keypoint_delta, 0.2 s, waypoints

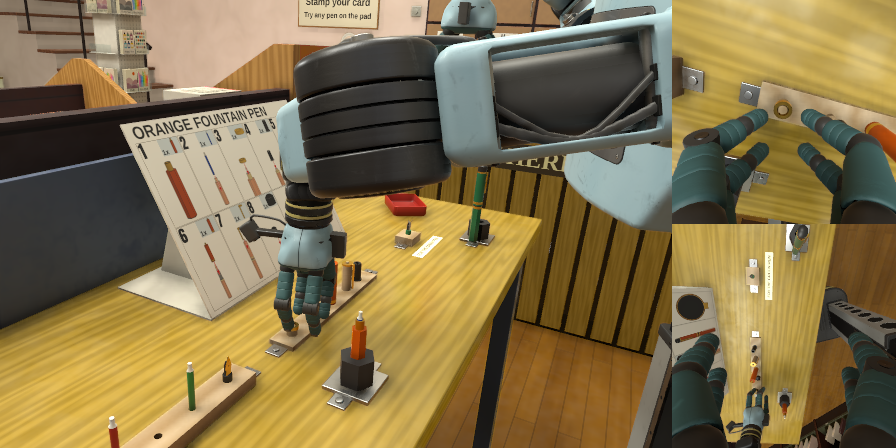R 213 67 902, 0 100 0, 91 0 -42, 112, tips 19 -66 131, 19 66 131, -19 66 131, -19 -66 131. L -25 357 625, 0 100 -1, 24 0 97, 28, tips 19 23 132, 19 -22 131, -19 -22 132, -19 22 131. Base. Camera 397, 1 34 94, 100 -4 0

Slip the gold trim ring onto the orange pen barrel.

R500500500t500500500i500500500m500500500 L501514499499500507497500498t500501500i500500500m500500500r500500500 B500500500
